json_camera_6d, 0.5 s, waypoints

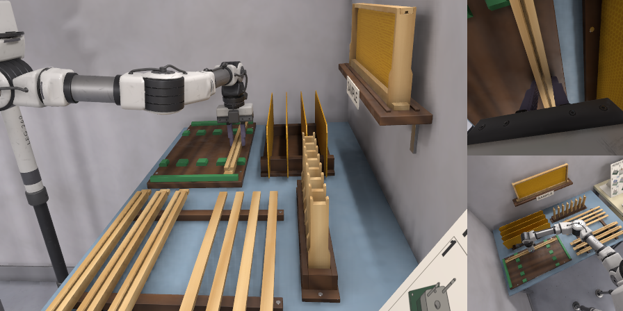R 13 -44 1270, 9 93 37, 99 -3 -15, 26. Base. Camera 458, -7 -93 -36
{"arm": {"position": [0.013, -0.044, 1.270], "rotation": [0.125, -0.376, 0.918, 0.988, -0.033, -0.148], "gripper": 0.026}, "base": [0.000, 0.000, 0.000]}

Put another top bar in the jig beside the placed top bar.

{"arm": {"position": [0.014, -0.043, 1.269], "rotation": [0.123, -0.367, 0.922, 0.989, -0.031, -0.144], "gripper": 0.041}, "base": [0.000, 0.000, 0.000]}
